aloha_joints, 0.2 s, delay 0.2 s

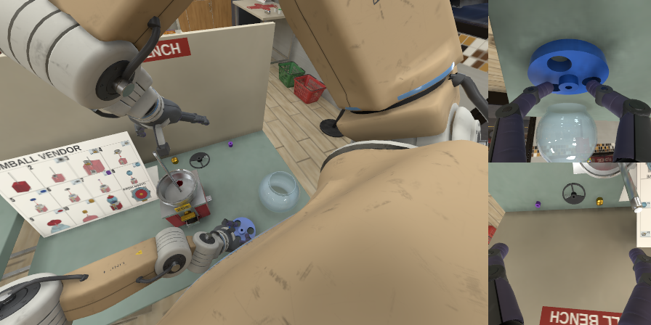R joints 138 -6 -122 105 -72 14 131, 436 -154 373, 47 -32 -82, 51 86 -5, 126, tips 0 -84 141, 0 83 141. L joints 57 -11 -116 84 -29 -30 -11, 191 -155 34, 3 -56 -83, 100 4 0, 41, tips 0 29 146, 0 -28 147. Torso joints 564. Base. Head -44 53. Camera 70 -53 665, 43 -42 -80, -70 -71 0
[1.001, -0.196, -2.017, 1.471, -0.505, -0.528, -0.193, 0.32, 0.000, 0.029, 0.146, 0.000, -0.028, 0.147, 2.409, -0.108, -2.124, 1.839, -1.252, 0.252, 2.279, 1.00, 0.000, -0.084, 0.141, 0.000, 0.083, 0.141, 0.564, 0.000, 0.000, 0.000, -0.776, 0.926]

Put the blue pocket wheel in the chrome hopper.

[0.999, -0.197, -2.020, 1.469, -0.499, -0.530, -0.194, 0.25, 0.000, 0.025, 0.147, 0.000, -0.023, 0.147, 2.409, -0.108, -2.124, 1.839, -1.251, 0.251, 2.279, 1.00, 0.000, -0.084, 0.141, 0.000, 0.083, 0.141, 0.564, 0.000, 0.000, 0.000, -0.775, 0.926]
